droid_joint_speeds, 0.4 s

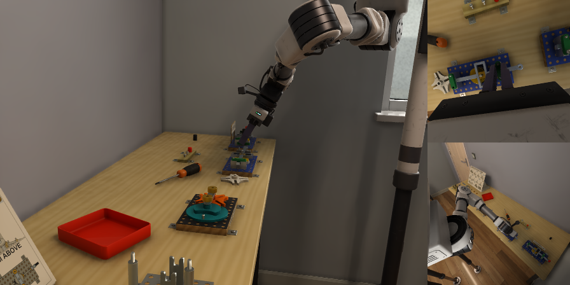R joints -80 92 121 142 144 69 -92, 594 87 72, 44 13 -89, 28 -96 -1, 10. Torso joints 620. Base. Camera 108 1233 350, 45 -87 -23, -89 -46 3

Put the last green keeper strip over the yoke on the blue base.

[-0.01, -0.01, 0.01, 0.01, 0.02, 0.01, -0.02, 1.00, 0.000, 0.000, 0.000, 0.000]
